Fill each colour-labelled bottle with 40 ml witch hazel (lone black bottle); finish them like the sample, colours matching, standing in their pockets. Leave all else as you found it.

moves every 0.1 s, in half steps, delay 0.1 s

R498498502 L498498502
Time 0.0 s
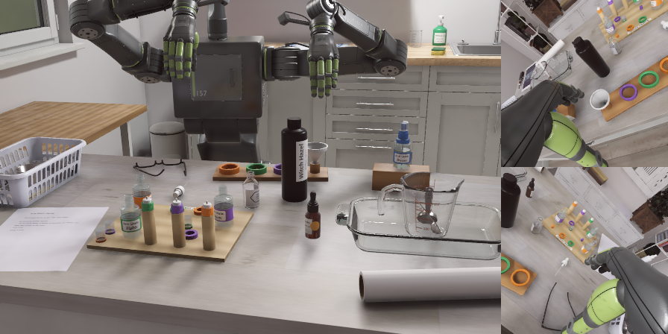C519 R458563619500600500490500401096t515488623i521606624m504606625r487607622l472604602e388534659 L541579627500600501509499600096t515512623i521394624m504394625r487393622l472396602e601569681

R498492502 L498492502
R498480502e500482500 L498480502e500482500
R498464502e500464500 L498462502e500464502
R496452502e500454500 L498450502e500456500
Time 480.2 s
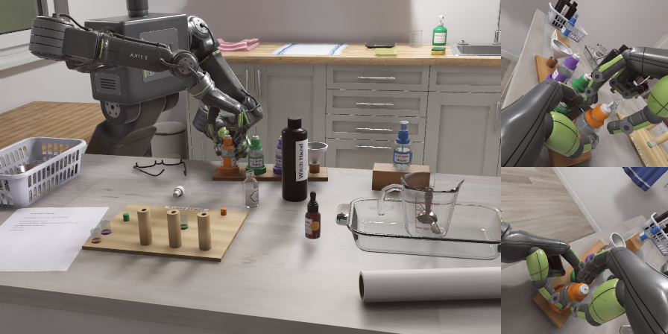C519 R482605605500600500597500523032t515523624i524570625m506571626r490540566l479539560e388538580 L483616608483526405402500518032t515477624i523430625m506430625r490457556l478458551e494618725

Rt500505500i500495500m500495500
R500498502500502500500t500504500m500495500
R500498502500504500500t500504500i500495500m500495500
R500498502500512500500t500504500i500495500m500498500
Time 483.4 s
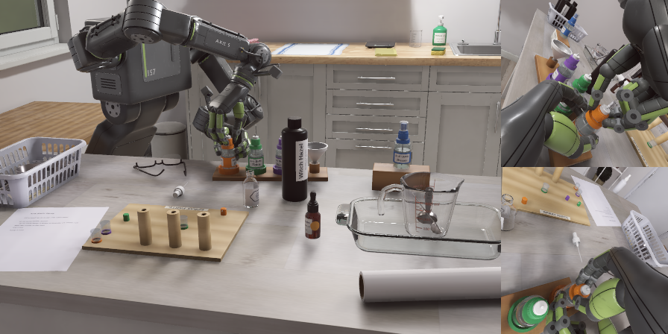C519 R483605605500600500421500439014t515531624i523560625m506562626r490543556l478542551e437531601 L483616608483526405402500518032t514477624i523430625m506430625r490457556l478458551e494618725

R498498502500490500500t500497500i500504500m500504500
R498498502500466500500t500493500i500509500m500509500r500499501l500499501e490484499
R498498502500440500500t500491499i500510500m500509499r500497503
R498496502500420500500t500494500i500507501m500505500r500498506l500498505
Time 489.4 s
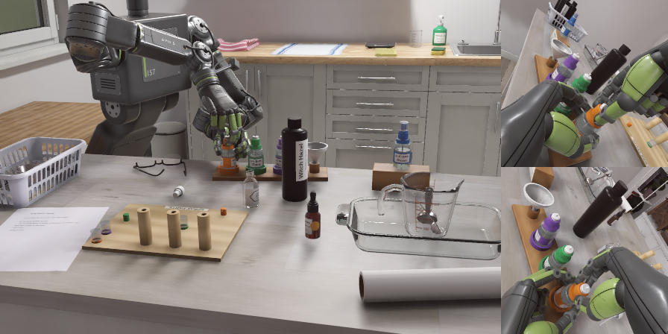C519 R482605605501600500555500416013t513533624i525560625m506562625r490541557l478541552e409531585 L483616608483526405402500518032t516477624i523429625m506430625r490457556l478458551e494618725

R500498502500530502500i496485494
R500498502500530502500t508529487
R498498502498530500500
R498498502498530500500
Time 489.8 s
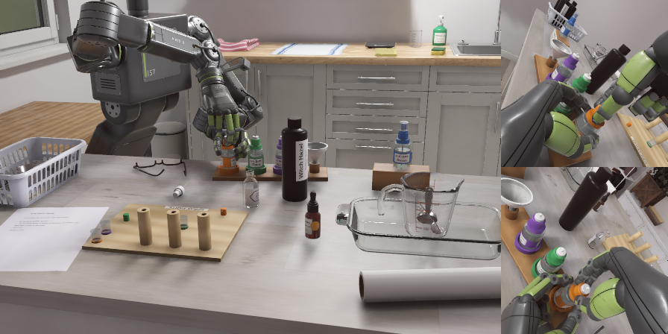C519 R482605605500600501537501407013t512533624i525559625m507563625r490543556l478542551e415531587 L483616607483526405402500518032t516477624i523430625m506430625r490457556l478458551e494618725

R498498502500530500500t510529488m498485493e528496515 Lt501477494
R500498502500530500500
R498498502500530500500
R498498502500528500500
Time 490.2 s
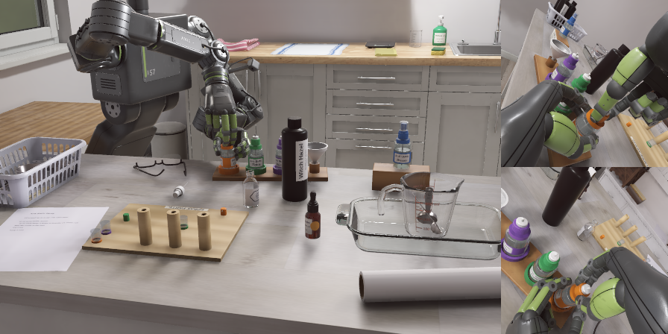C519 R482605605500600500516500401012t511533624i524559625m506563625r490543556l478542551e420531590 L483616607482526405402500518032t515477624i523430625m506430625r490457556l478458551e494618725

R498498502500522500500t512529488
R498498502498514502500
R498498502498512502500 Lt503476494i499511498
R500498500500512500500
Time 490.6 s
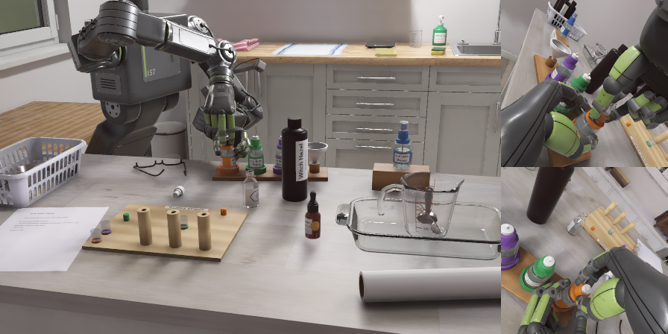C519 R482605605501600500498500400012t511533624i524558625m505563625r490543556l478542551e424531591 L483616607482526405402500518032t514477624i523430625m506430625r490457556l478458551e494618725

R500498502500496500500t514529487 L500498502500500500500
hold
hold
Lt504477493
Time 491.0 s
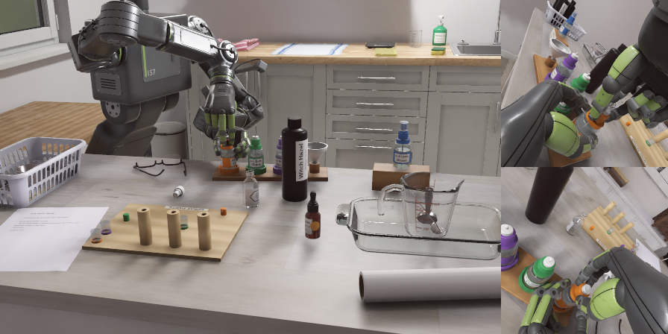C519 R482605605500600500497500400012t511533624i524558625m505563625r490543556l478542551e424532592 L483615607482526405402500519032t514477624i524430626m506429625r490457556l478458551e494618725

hold
hold
hold
Rt515529487i497486494
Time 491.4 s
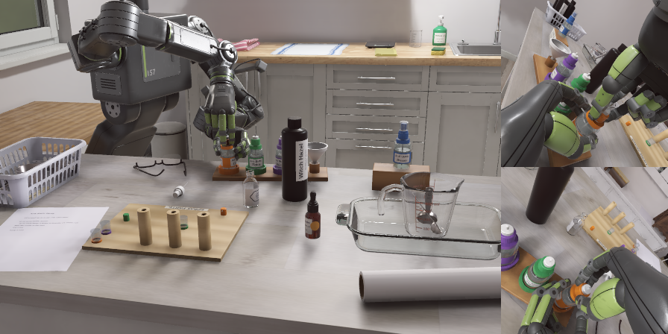C519 R483605605500600500497500400012t512534624i524558625m505563625r490543556l478542551e424532592 L483616607482526405402500519032t514476624i524430626m506429625r490457556l478458551e494618725

hold
hold
hold
Lt505478494i499512497
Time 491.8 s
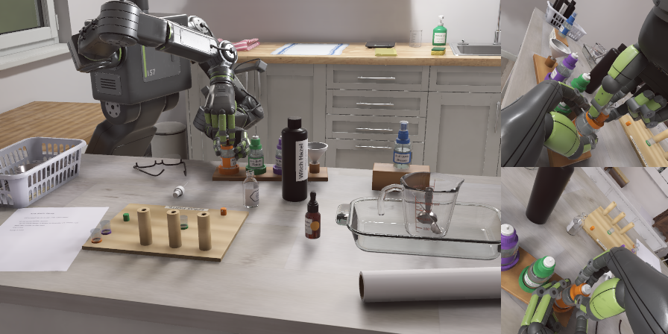C519 R482605605500600500497500400012t513533624i524558625m505563625r490543556l478542551e424532592 L482616607482526405402500519032t514476624i524430626m506429625r490457556l478458551e494618725

hold
hold
hold
hold
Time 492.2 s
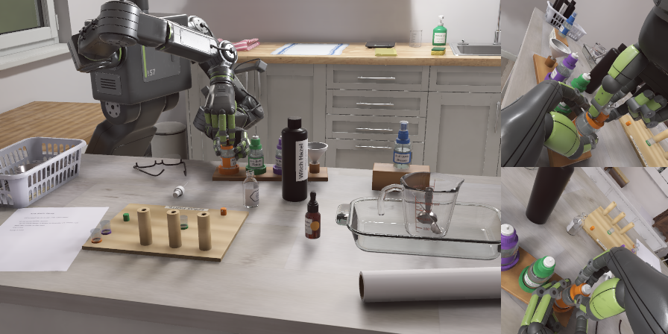C519 R482605605500600500497500400012t514534624i524558625m505563625r490543556l478542551e424532592 L482616607481526405402500519032t514476624i524430626m506429625r490457556l478458551e494618725

hold
hold
hold
hold
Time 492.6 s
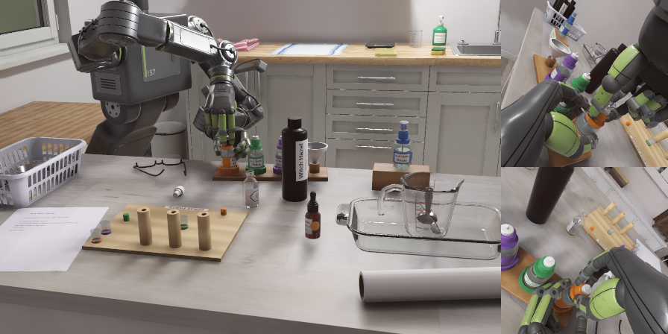C519 R482605605500600500497500400012t514534624i524558625m505563625r490543556l478542551e424532592 L482616607481526405402500519032t515476624i524430626m506429625r490457556l478458551e494618725

hold
hold
hold
hold
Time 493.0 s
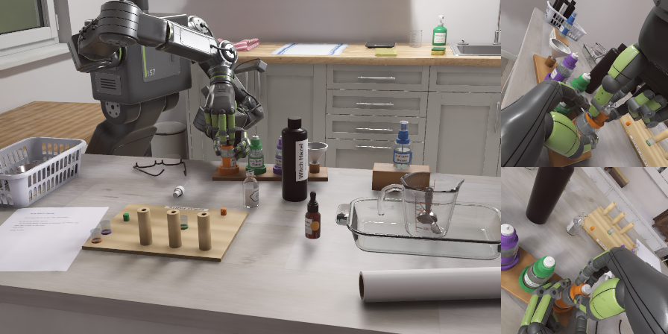C519 R482605605500600500497500400012t514534624i524558625m505563625r490543556l478542551e424532592 L482616607481526405402500519032t515476624i524430626m506429625r490457556l478458551e494618726

hold
hold
Lt506478494i498513496
hold
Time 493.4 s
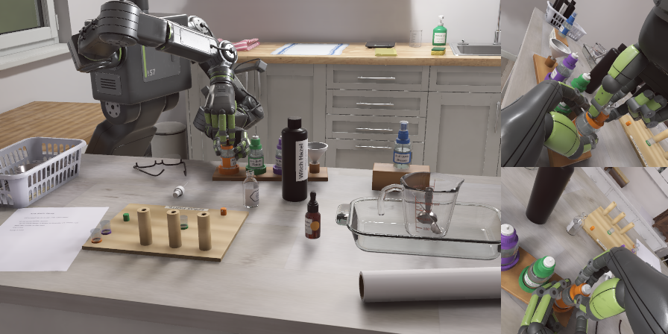C519 R482605605500600500497500400012t514534624i524558625m505563625r490543556l478542551e424532592 L482616607481526405402500519032t515476624i524430626m506429625r490457556l478458551e494618726

hold
hold
hold
hold
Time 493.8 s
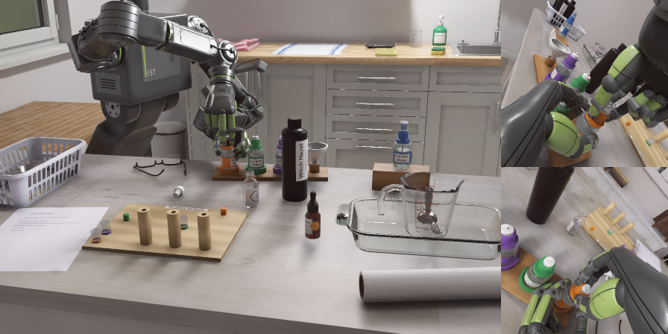C519 R483605605500600500497500400012t514534624i524558625m505563625r490543556l478542551e424532592 L482616607481526405402500519032t515477624i524430625m506429625r490457556l478458551e494618726

hold
hold
hold
hold
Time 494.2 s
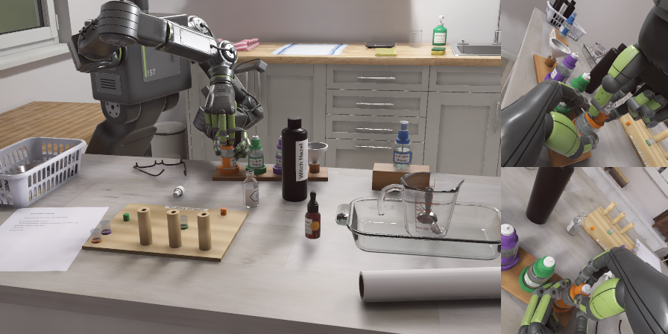C519 R482605605500600500497500400012t514534624i524558625m505563625r490543556l478542551e424532592 L482616607481526405402500519032t515477624i524430625m506429625r490457556l478458551e494618725

hold
hold
hold
hold
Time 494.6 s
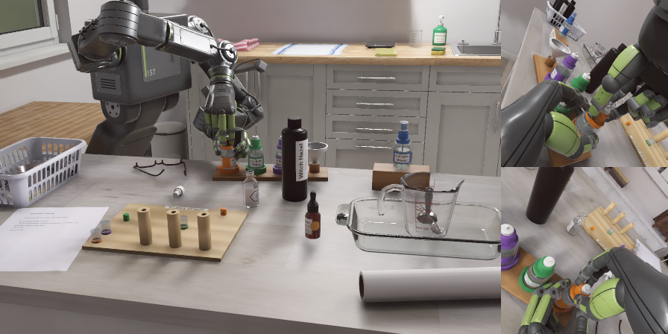C519 R482605605500600500497500400012t514534624i524558625m505563625r490543556l478542551e424532592 L482616607481526405402500519032t515477624i524430625m506429625r490457556l478458551e494618725

hold
hold
hold
hold
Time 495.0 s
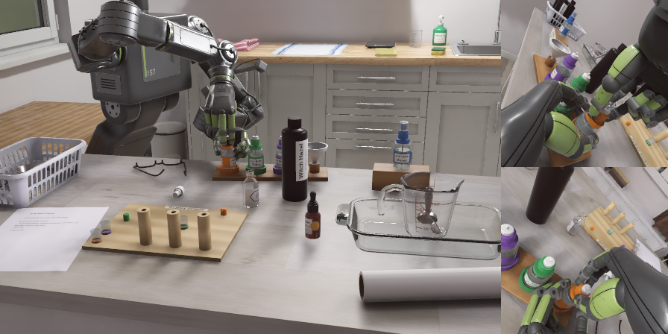C519 R482605605500600500497500400012t514534624i524558625m505563625r490543556l478542551e424532592 L482616607481526405402500519032t515477624i524430625m506429625r490457556l478458551e494618725

Rt514529487i497485494
hold
hold
hold
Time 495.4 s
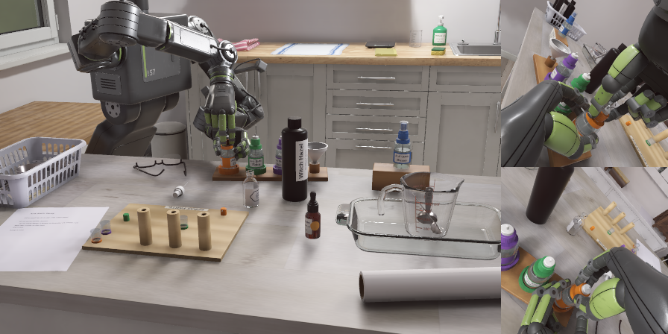C519 R482605605500600500497500400012t515534624i524558625m505563625r490543556l478542551e424532592 L482616607481526405402500519032t515477624i524430625m506429625r490457556l478458551e494618725

hold
hold
hold
hold
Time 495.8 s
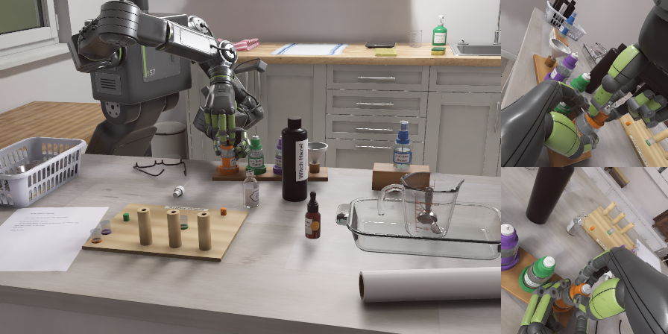C519 R482605605500600500497500400012t515534624i524558625m505563625r490543556l478542551e424532592 L482616607481526405402500519032t515477624i524430625m506429625r490457556l478458551e494618726

hold
hold
hold
hold
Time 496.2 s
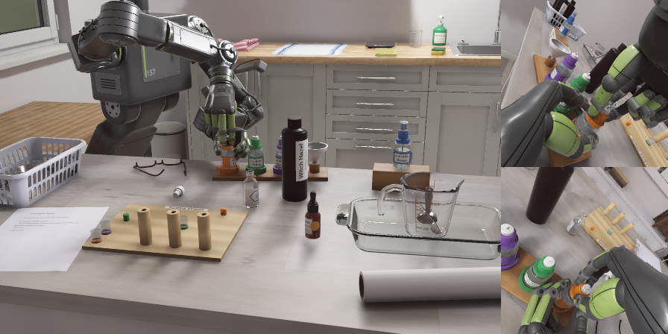C519 R482605605500600500497500400012t515534624i524558625m505563625r490543556l478542551e424532592 L482616607481526405402500519032t515477624i524430625m506429625r490457556l478458551e494618726

hold
hold
hold
hold
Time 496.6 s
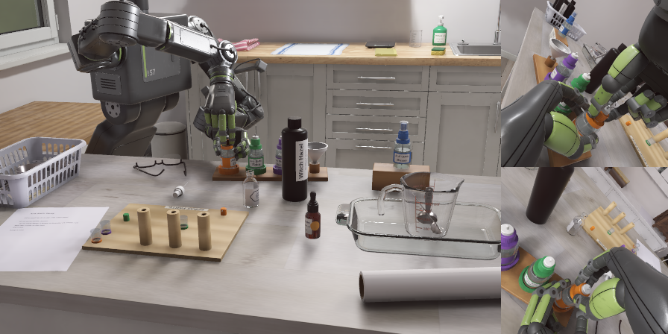C519 R482605605500600500497500400012t515534624i524558625m505563625r490543556l478542551e424532591 L482616607481526405402500519032t515477624i524430625m506429625r490457556l478458551e494618726

hold
hold
hold
Rt512528487i496484493m501485492
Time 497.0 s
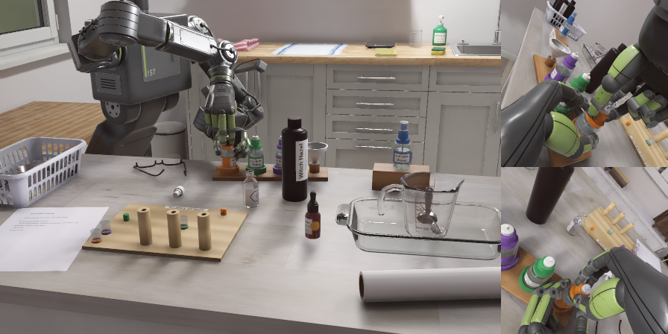C519 R482605605500600500497500400012t515534624i524558625m505563625r490543556l478542551e424532591 L482616607481526405402500519032t515477624i524430625m506429625r490457556l478458551e494618726

hold
hold
Rt512529487i498485494m499485493
hold
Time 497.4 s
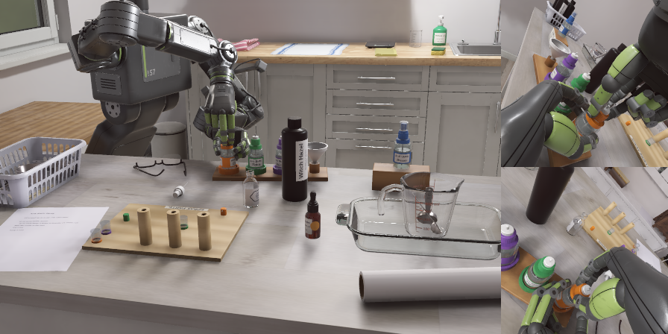C519 R483605605500600500497500400013t515533624i522559625m507563625r490543556l478542551e424532592 L482616607481526405402500519032t515477624i524430625m506429625r490457556l478458551e494618726

hold
hold
hold
hold
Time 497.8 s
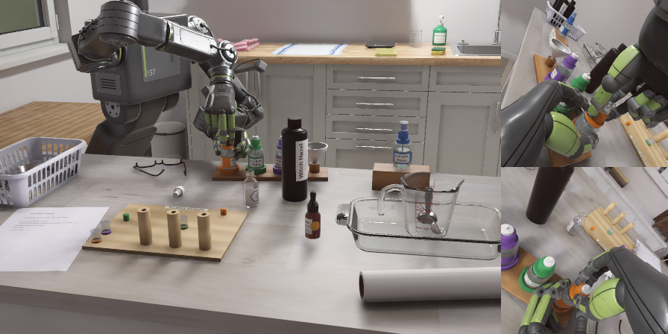C519 R482605605500600500497500400012t515533624i524558625m506562625r490543556l478542551e424532591 L482616607481526405402500519032t515477624i524430625m506429625r490457556l478458551e494618726

hold
R498498502500492500500t508520493i498490496m500490496
R498498502500484500500t502505499i499498499m500498499
R496498502500488500500t500498500i500502500m500501500
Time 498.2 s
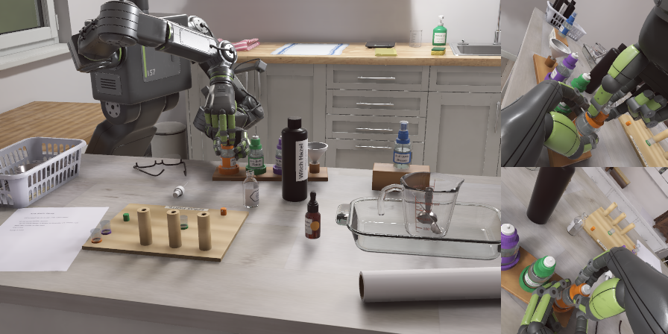C519 R483605605500600500500500400012t515533624i524558625m506562625r490543556l478542551e423532591 L483616607481526405402500519032t515477624i524430625m506429625r490457556l478458551e494618726

R499498504500494500500t500497500i500504500m500503500
Rt501493500i500507500m500506500r500500501l500500501
R498498502t501489500i500513500m500511500r500500503l501498503
Rt500492500i499513500m500511500r500499503l501497504
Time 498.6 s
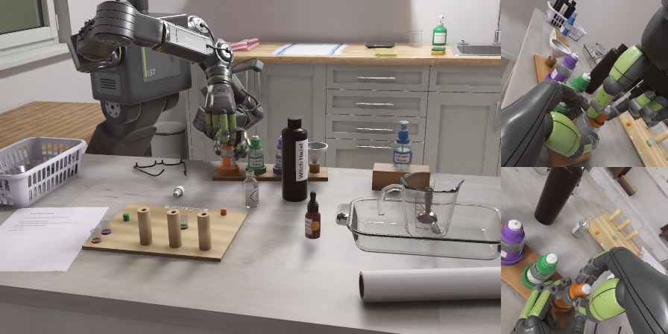C519 R482605605500600500507500400018t515530624i524561625m506565625r490543556l478542551e422531590 L483616607482526405402500519032t516477624i524430625m506430625r490457556l478458551e494618725

R498496502500498500500i500507500m500505500r500498507l500499504
R500488502i500501500m501499500r500499504l500499502
R500476502m501497500r500500504l500500502
R498460502r500500502
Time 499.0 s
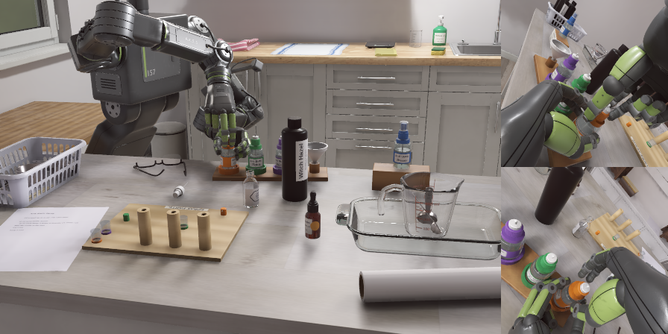C519 R482605605500600500508500400038t515521624i524574625m506575625r490541562l478540556e421531590 L483616607482526405402500518032t517477624i524430625m506430625r490457556l478458551e494618725

R498448502m500499500r500500502l501500502
R500454502r500500502e493474507
R500470502r500500502l500500502
R499486504 Lt503477494
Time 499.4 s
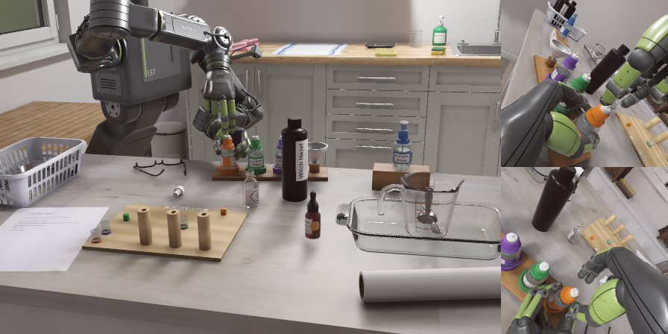C519 R482596605500600500507500400036t515521624i524573625m507573625r490541565l479540558e419527591 L483615607482526405402500518032t517477624i524430625m506430625r490457556l478458551e494618725

R498494502r500499501l500500501
hold
hold
Rl501499501
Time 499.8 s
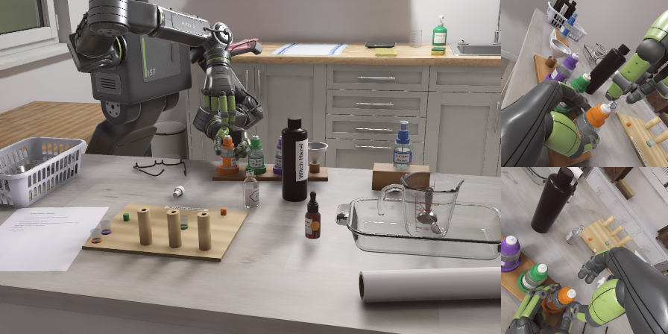C519 R482594605500600500507500400036t515521624i524573625m507573625r490540566l478540559e419526591 L483616607482526405402500519032t516477624i524430625m506430625r490457556l478458551e494618725

hold
R500498504
hold
R500496502 Lt502477494
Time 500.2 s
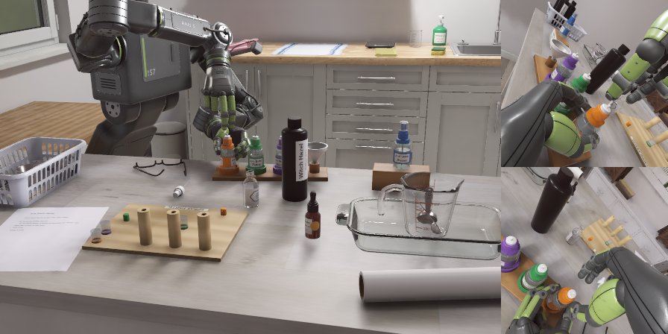C519 R482594605500600500507500400036t515521624i524573625m507573625r490540566l479539560e419526591 L483616607482526405402500519032t516477624i524430625m506430625r490457556l478458551e494618725

R500496502
hold
hold
hold
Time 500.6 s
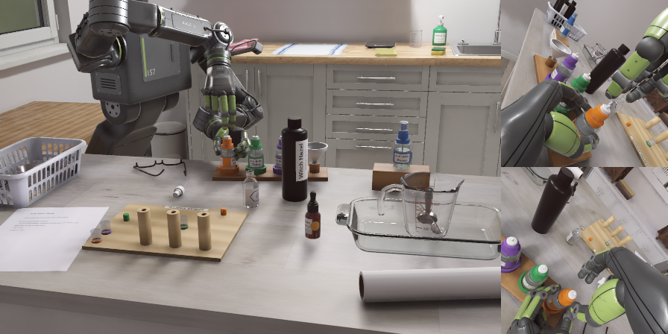C519 R483594605500600500507500400036t515521624i524573625m507573625r490540566l479539560e419525591 L483616607482526405402500519032t515477624i524430625m506430625r490457556l478458551e494618725

hold
hold
hold
Rt500496501i499505502m499495498
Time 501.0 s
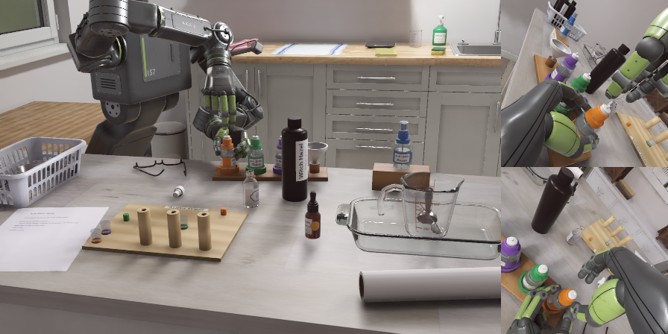C519 R483594605500600500507500400036t515521624i524573625m507573625r490540566l479539560e419525591 L483616607482526405402500519032t515477624i524430625m506430625r490457556l478458551e494618725

Rt500485502i497517502m498480485
Rt500474500i494526500m499474468
Rt500472498i493526497m501478456
Rt500480497m501489469
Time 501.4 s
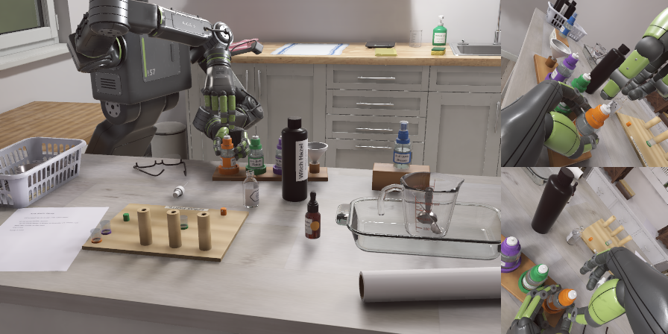C519 R483594605500600500507500400048t515508626i521589627m505553609r490540566l479539560e419525591 L483616607482526405402500519032t515477624i524430625m506430625r490457556l478458551e494618725

Ri497507498m501497485
Rm500499494
Rm500501495
hold
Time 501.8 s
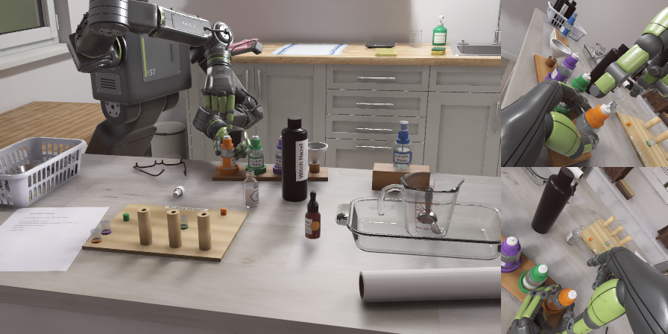C519 R483594605500600500507500400071t515488623i516605624m506543578r490540566l479539560e419525591 L483616607482526405402500519032t515477624i524430625m506430625r490457556l478458551e494618725

hold
hold
hold
hold
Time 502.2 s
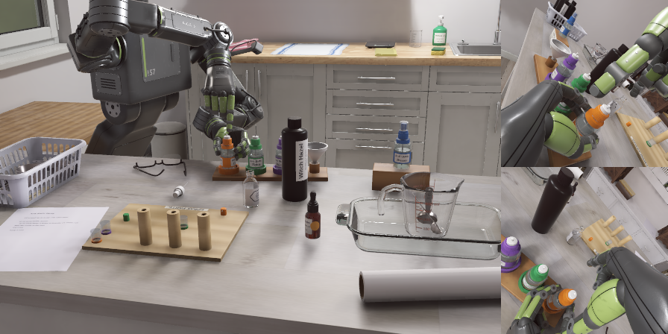C519 R483594605500600500507500400072t515488623i515605624m506544574r490540566l479539560e419525591 L483616607482526405402500519032t515477624i524430625m506430625r490457556l478458551e494618725

hold
hold
hold
hold
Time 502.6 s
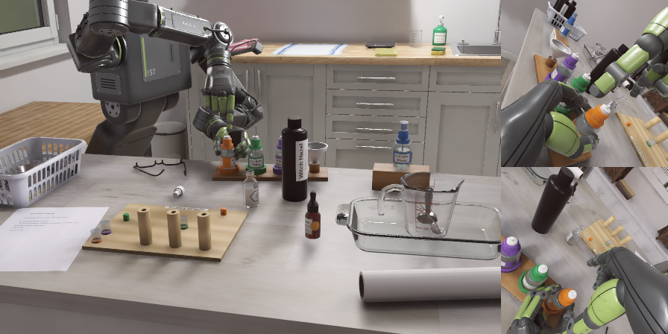C519 R483594605500600500507500400072t515488623i515605624m506544574r490540566l479539560e419525591 L483616607482526405402500519032t515477624i524430625m506430625r490457556l478458551e494618725

hold
hold
R493502493498494500500t500508501i499496501
R485504480498486500500t500516502i499489502
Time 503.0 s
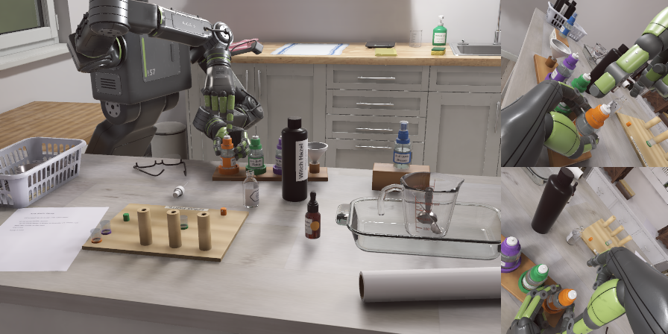C519 R483594605500600500507500400072t515488623i515605624m506544574r490540566l479539560e419525591 L483616607482526405402500519032t515477624i524430625m506430625r490457556l478458551e494618725

R475510459498472500500t500515501i500489501
R464514440496460502500t500512500i500487500
R457520425496452502500t500511500i500489500
R454520421496448502500t500514500i500488500e379532468
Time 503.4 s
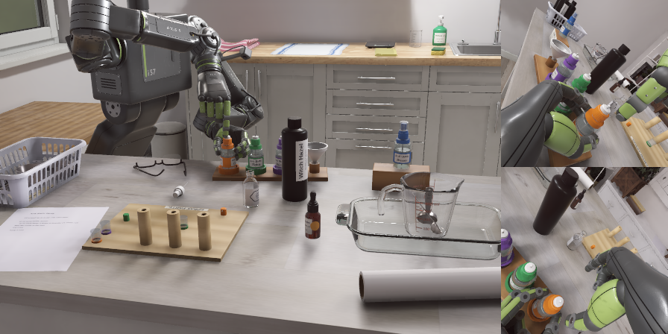C519 R479596598499600498523499403051t515503625i515594626m506544574r490540566l479539560e407528586 L483616608482526405402500519032t515477624i524430625m506430625r490457556l478458551e494618725

R452522419496446502500t500513500i500488500e373536479
R454520419494444503500t500511500i500489500e378554489
R454520419494444503500t500509500i500488500e387564498
R454520419494446503500t500508500i500488500
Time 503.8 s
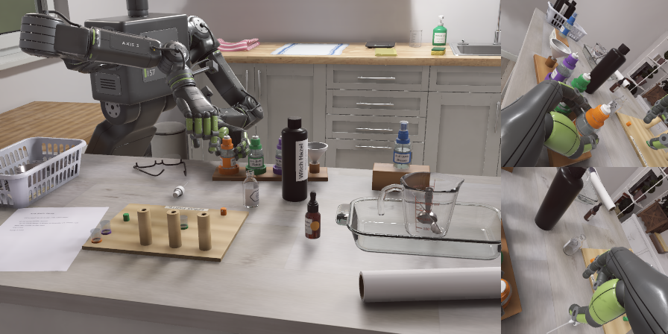C519 R469601580498600495559497419029t515517625i515579625m506544574r490540566l479539560e380538581 L483616607482526405402500519032t515477624i524430625m506430625r490457556l478458551e494618725

R452522417495444505500t500501499i500496499
R452524419495444505500t502512497i502486497m500500498r500501498l500501498
R457520425496448502500t500502499i500496499m500500501r500500499l500500499
R459516428496452502500t501513497i501487497m500500499r500500498l500500498
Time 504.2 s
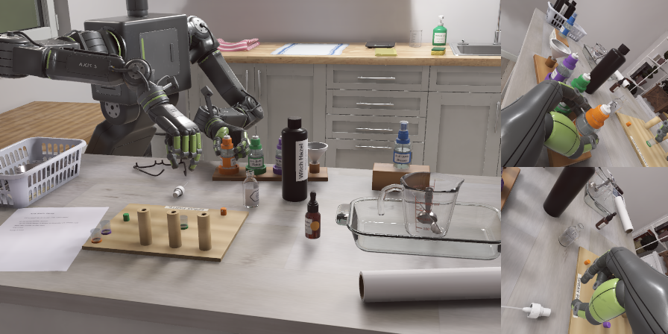C519 R458606561498600491587497450016t515525624i515568625m506544574r490540566l479539560e361548583 L483616607482526405402500519032t515477624i524430625m506430625r490457556l478458551e494618725

R461516432494454503500t499498502i499504502m500500501r500500501l500500501
R461518432494454503500t501506499i501494499m500500499r500500499l501500500
R461518432496454502500t499494502i499507502m500500501r500500501l500500501e515516492
R461516432496452502500t500496501i499504501
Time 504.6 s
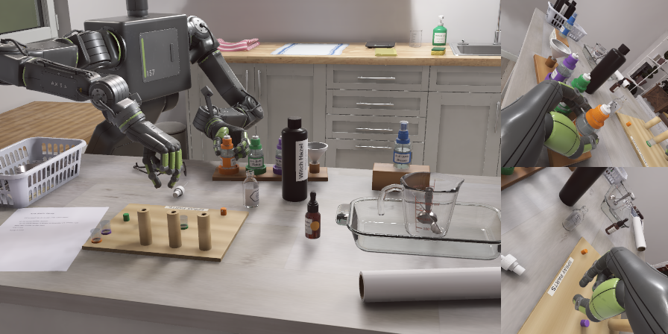C519 R449611545500599488599498483004t515532623i516561624m506544573r490540565l478539559e358551584 L483616607482526405402500519032t515477624i524430625m506430625r490457556l478458551e494618726

R464516440496456500500l500500501
R477508459496468500500
R485504476496480500500
hold
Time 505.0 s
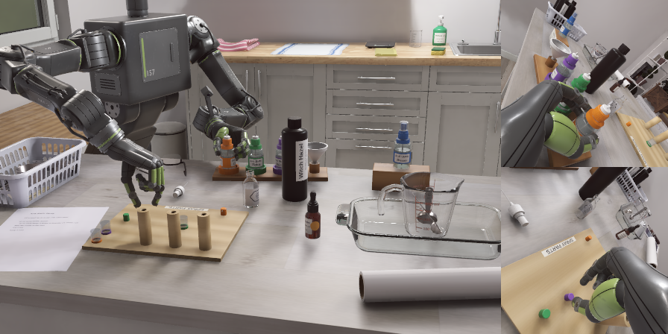C519 R441616529503599486599499517010t515528624i515564626m506544574r490540566l478539559e365554581 L483616607482526405402500519032t515477624i524430625m506430625r490457556l478458551e494618726

R498498500
hold
hold
hold
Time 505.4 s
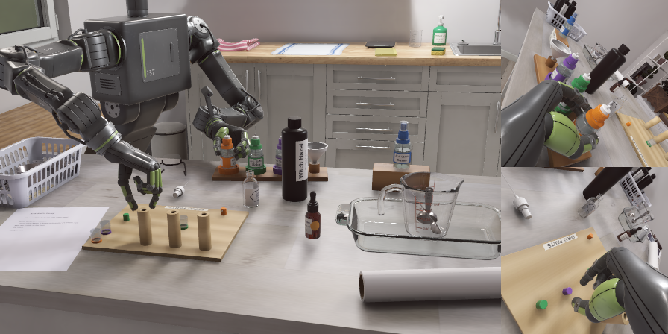C519 R440616527504599485598499521011t515528625i515564626m506544574r490540566l478539560e366554581 L483616607482526405402500519032t515477624i524430625m506430625r490457556l478458551e494618726

hold
hold
hold
hold
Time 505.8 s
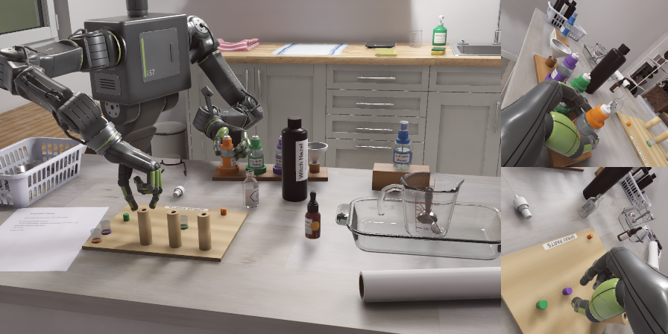C519 R440616527504599485598499521011t515528625i515564626m506544574r490540566l478539560e366554581 L483616607482526405402500519032t515477624i524430625m506430625r490457556l478458551e494618726

hold
hold
hold
hold
